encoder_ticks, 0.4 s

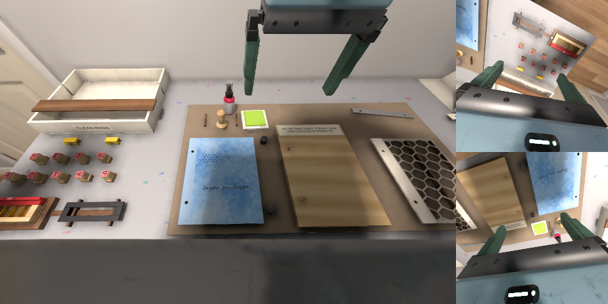R joints 134 24 -65 105 -70 115 -92, 422 -91 249, 0 0 -100, 0 100 0, 110. L joints 35 110 28 118 -53 99 -131, 354 379 259, 4 -11 -99, -19 98 -11, 110. Torso joints 329. Base. Head 0 57. Camera 209 0 396, 54 0 -84, 0 -100 0
3571,2323,1310,3243,1248,3358,997,110,2446,3302,2364,3395,1443,3178,558,110,329,0,0,2048,2049,2697

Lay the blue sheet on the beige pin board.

3571,2323,1309,3242,1247,3358,997,110,2592,3156,2177,3414,1376,3157,642,110,330,0,0,2048,2049,2697
